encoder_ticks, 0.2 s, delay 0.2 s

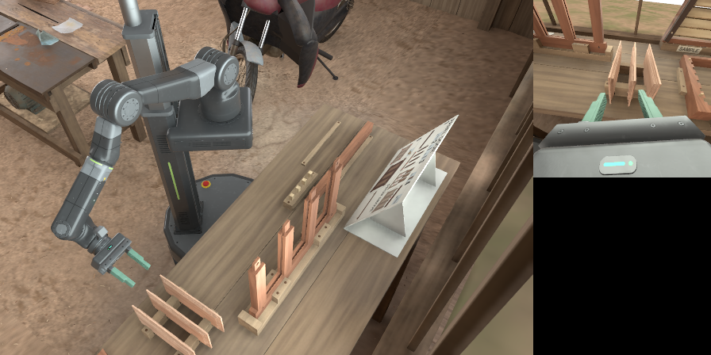R joints 125 76 47 68 79 49, -164 -630 889, 77 -50 -41, -48 -86 15, 58. Torso joints 534. Base. Camera 193 -1267 2072, 1 63 -77, 100 -4 -1
3472,2911,2578,2827,2947,2610,58,534,0,0,2048

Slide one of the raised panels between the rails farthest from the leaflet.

3497,2978,2518,2908,2976,2691,58,534,0,0,2048
